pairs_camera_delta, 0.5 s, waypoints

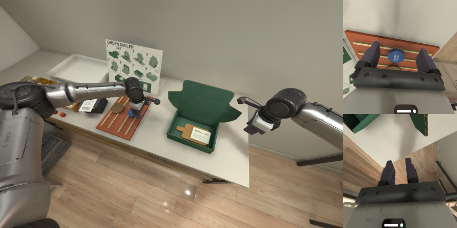R 343 59 493, 0 53 85, 63 -66 41, 28. L -168 -24 657, 1 52 85, -33 81 -49, 87. Base. Head 18 58. Camera 1470, 0 -53 -85

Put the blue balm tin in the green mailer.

R: position x=+0 y=+0 z=+0 rotation rx=+0.0 ry=+0.0 rz=+0.0 | L: position x=-74 y=-21 z=+15 rotation rx=+0.0 ry=-0.6 rz=-0.3 | base forward=+0 left=+0 turn_left=+0.0
